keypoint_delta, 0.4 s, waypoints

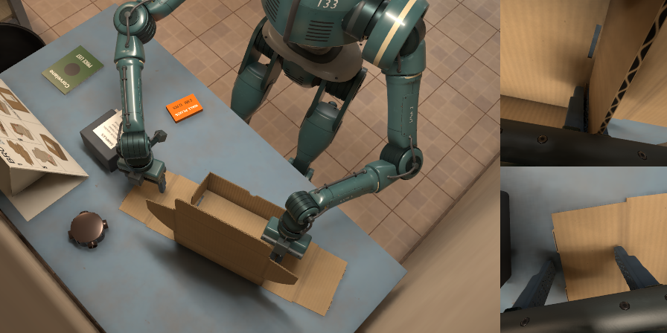R -153 1339 605, 5 100 -1, 94 -5 -34, 80. L 186 1334 397, -19 92 -34, 89 2 -45, 3. Base. Camera 1359, 8 89 44, 100 -9 0

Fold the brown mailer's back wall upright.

R493500485500499498501499500 L498518496493486471485486475 B500500500
